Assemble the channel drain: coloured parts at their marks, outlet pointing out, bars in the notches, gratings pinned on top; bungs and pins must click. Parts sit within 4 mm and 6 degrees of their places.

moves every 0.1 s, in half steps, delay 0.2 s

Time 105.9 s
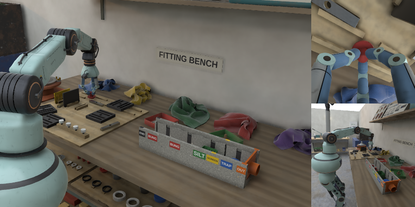C522 R418639643499600500420499559012t500486646i511506646m487507647e410555558

R535466453498498499500
R553464431
R566468415500500500500
R576470404
R576474400
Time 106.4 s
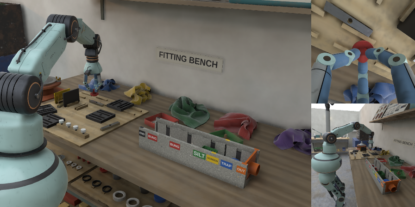C522 R429630628500600500419500559012t500486646i511506646m487507646e416532549

R575476401
R575478401
R579478399
R578480401
R578482401
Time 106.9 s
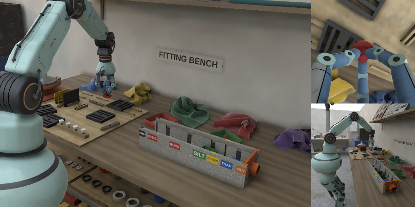C522 R448624603500600501419499559012t500486646i511506646m487507646e425512531

R575482401
R578482401
R577484402
R578484401
R579484399
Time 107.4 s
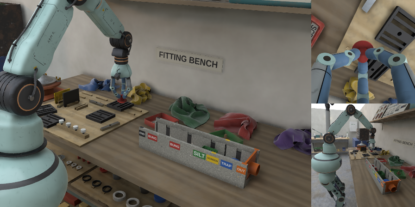C522 R471618572499600501419499559012t500486646i511506646m487507646e432502515

R579484399
R577486402
R578488401
R579492399
R573496405
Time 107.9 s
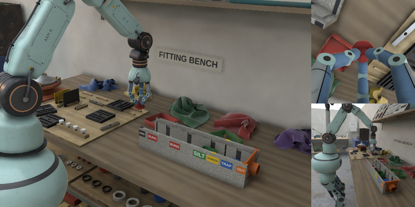C522 R493614544499600501419499559012t500486646i511506646m487507646e438498502

R571500410
R558510426
R543520446
R525524472
R508524493
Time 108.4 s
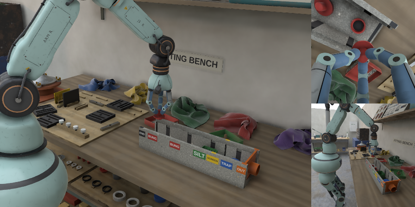C522 R508615523499600501419499559012t500486646i511506646m487507646e446500494

R500514500
R497504501499500497500
hold
hold
R495506497
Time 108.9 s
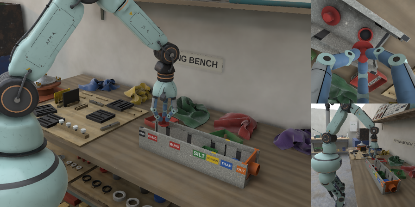C522 R510619521500600500419500559012t500486646i511506646m487507646e447501495

R490518497
R492536498
R496552498
R498554499
R500546500
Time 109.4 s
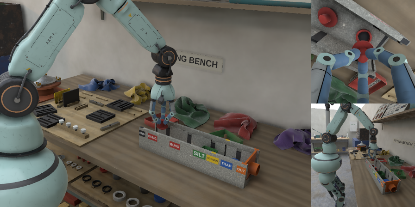C522 R509625520500600500419500559012t500486646i511506646m487507646e450503496

R500534500
R500524500
R500518500i482490489
R500516500
R500510500
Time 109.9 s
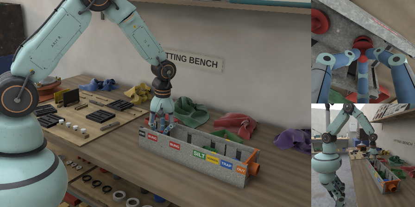C522 R509635520500600500419500559012t500486646i511506646m487507646e455508498

hold
hold
Rt500508496i490494495m511494494
Rt500501500i499500500m501500500
Rt500498500i502501500m498501500
Rt500496500i503502500m497502500
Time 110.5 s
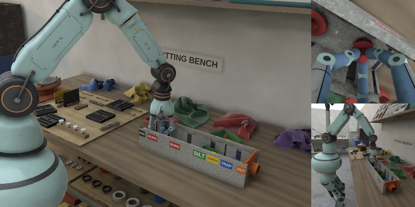C522 R508637520500600500419500559014t500485646i513507647m486508647e455508498

hold
R500500500
Ri502501500m499501500
hold
R500494500t500499500
R500486500499500502500i501501500
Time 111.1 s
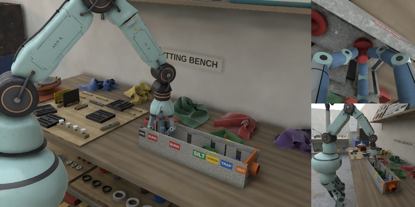C522 R508637520500600500419500559021t500481646i516509647m484509647e455508498

R500482500
R503480499
R503484499
hold
hold
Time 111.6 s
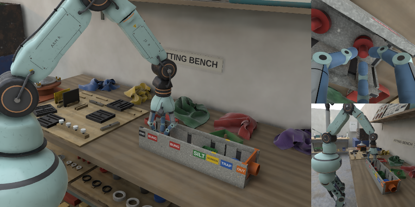C522 R509632520500600500419500559023t500481646i517510647m483509647e453506497

hold
Rt500504500i495497500m505497500
hold
Rt500504501i495497500m505497500
Rt500504501i495497500m505497500
Rt500505500i495497500m505497500
Rt500506500i495497500m505497500
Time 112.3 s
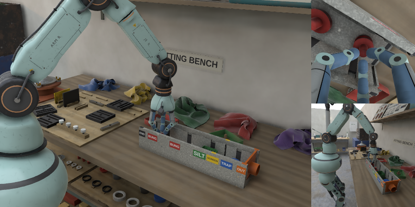C522 R509632520500600500419500559012t500485647i512507647m488507647e453506497

Rt500506499i495497499m505497499
Rt500506499i495497499m505497499
R500504500t500505498i494496497m506497497
R499510502t500510495i487492492m513493492
R500514500t500504498i494496497m506497497
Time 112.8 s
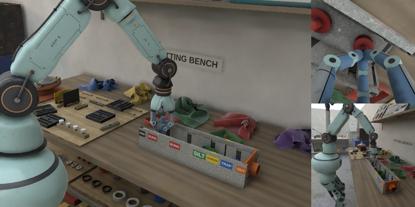C522 R509633520500600500419500559000t500492647i507504647m493504647e453506497

R498516499m506497497
R501518498i494497497
R503524499
R503528499
R500532500i495497498m505497498
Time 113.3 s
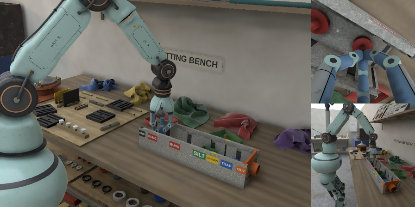C522 R508634520500600500419500559000t500492647i506503647m494503647e454507498

R501532498i495497498
Rt500504498
hold
Ri495498498m504498498
Rt500504498
R503520499t500502498i497499498m503499498
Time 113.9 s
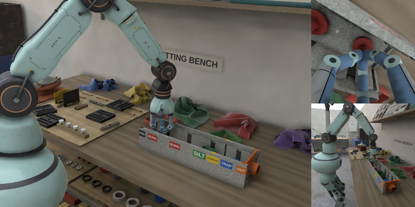C522 R508635520500600500419500559000t500492647i507503646m494503646e455508498

R502510501t500496499i503502500m497502500
R496490503t500490500i509505501m490506501
R488462510t500489501i511506502m488507502
R469440525
R446434544t500497500m496503500
R428440562i501501500m499501500
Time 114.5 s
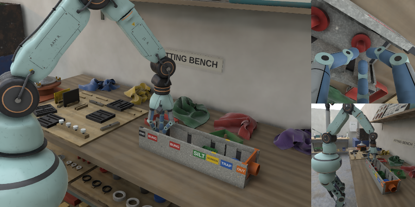C522 R505628523500600500419500559021t500481647i516508647m484509647e449503497

R416454572
R413468574
R412478576t500501500m501500500
R408484579
R405488580i499500500
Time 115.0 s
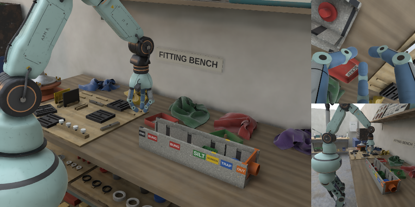C522 R481616544500600499419501559023t500481647i517509647m483510647e433495500

R405492580
R407496581
R409500581
R406502582
R405502580
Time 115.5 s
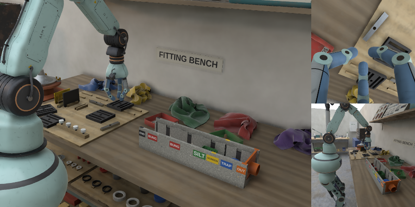C522 R458614564500600499419501559022t500481647i516509647m483510647e423495507

R405504580
R404504581
R407506581
R408506579
R404506581
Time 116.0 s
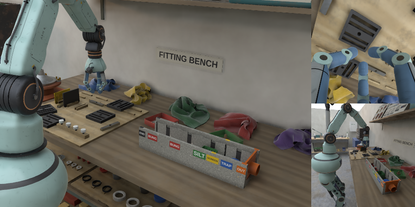C522 R432615586500600499419501559022t500481647i516509647m483510647e415500519

R404508581
R408510579502500501500
R408510579
R407512581
R408514579
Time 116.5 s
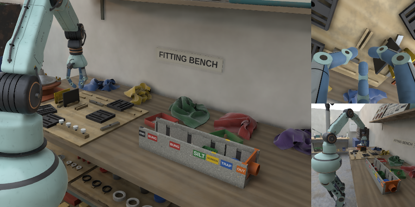C522 R406617609500600499419501559022t500481647i516509647m484510647e405510534

R414518575
R427522564
R443528550
R464530531
R485528512
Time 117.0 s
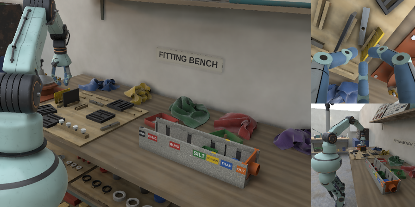C522 R383623628500600499419501559022t500481647i516509647m484510647e394527548

R499520502
hold
R500502500
hold
hold
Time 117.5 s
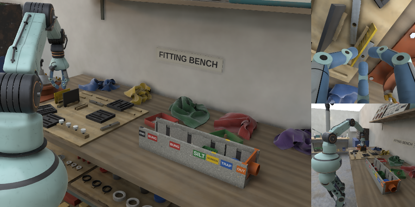C522 R382627629500600500419500559022t500481647i516509647m484510647e393531550

R500508500
R500516500
R501528503500502500500
R501534503
R499530502
R500518500
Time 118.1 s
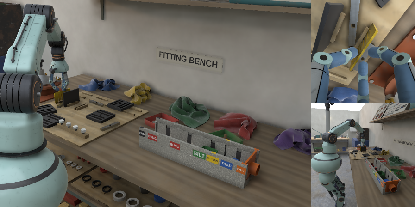C522 R382632630500600499420500560022t500481647i516509647m484510647e393534551

R500510500
R500504500
hold
hold
Rt500505500i495497500m504497500
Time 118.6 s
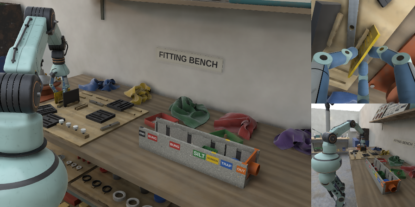C522 R382635630500600500420500560022t500481647i516509647m484510647e393535552

hold
Rt500505500i495497500m504497500
Rt500505500i495497500m505497500
Rt500505500i495497500m505498500
Rt500503500i494497500m505497500
Rt500499500i499500499m505497500
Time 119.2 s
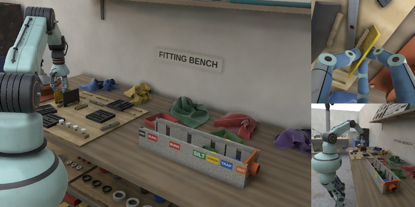C522 R382635630500600500420500560009t500488647i510506647m489506647e393535552

Rm505496499
Rt500507497i493495496m506496496
Rt500516493i482489490m515491489
Rt500522488i474485481m523486481
Rt500522487i474484479m525485479
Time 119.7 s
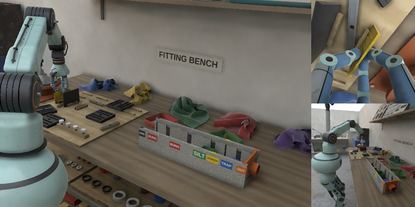C522 R382635630500600500420500560002t500488647i507505647m494504647e393535552

R500498500
R500490500t500522487
R500478500
R504458497m524485480
R509438491
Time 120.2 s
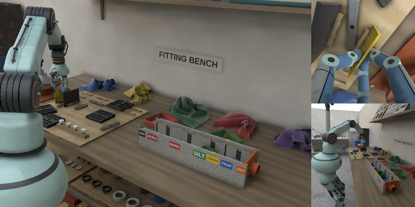C522 R382632630500600500420500560000t500490647i505504646m494504646e393534551

R528422476500502500500
R549418462500504500500
R568428445500506500500
R581444434498506499500
R588462428497506501500
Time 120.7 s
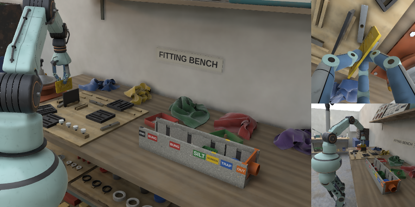C522 R390615623500600500421500561000t500490647i505504646m494504646e398517541

R593472424497506501500
R595482423498506499500
R593488424498506499500
R593492424498506499500
R595496423498506499500
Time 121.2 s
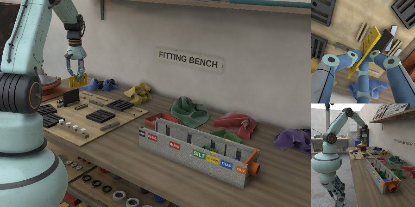C522 R417606601499600500425500566000t500490647i505504646m494504646e409502524

R595498425498506499500
R595500425499508497500
R595500423497508496500
R595498423496508498500
R593498424498508499500
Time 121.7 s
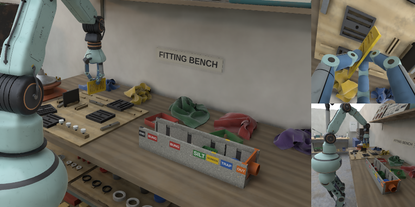C522 R441605581500600500429500571000t500490647i505504646m494504646e418495511

R593500424498506499500
R595500423498506499500
R597498424499508497500
R595498423499508497500
R595498423498508499500
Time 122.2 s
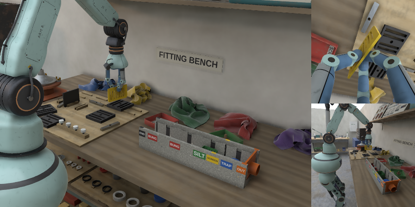C522 R470605558500600499435501576000t500490647i505504646m494504646e425493502

R595500425498508499500
R595500423496508498500
R595498423496508498500
R595500425499506497500
R597500424499506497500
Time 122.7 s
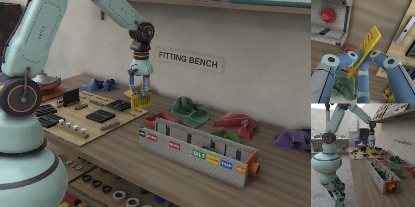C522 R493605538500600498440501580000t500490647i505504646m494504646e435495496

R595498425498508499500
R595498425498508499500
R592500426499506497500
R595502423499506497500
R595502423499506497500
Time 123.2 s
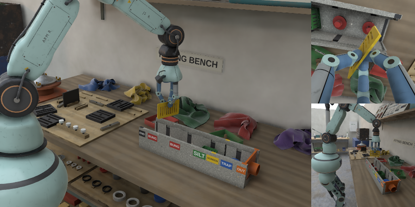C522 R519604516500600498446502584000t500490647i505504646m494504646e449501491

R593504424498506499500
R592506426498504499500
R591512427499504497500
R584518433499504497500
R568526445498504499500
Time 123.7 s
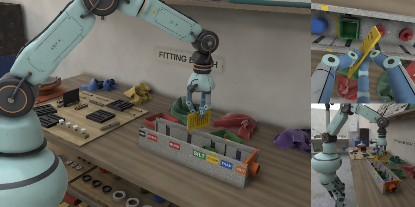C522 R548606493500600498450502587000t500490647i505504646m494504646e466513483

R549532462
R525530481
R507522495
R500512500
hold
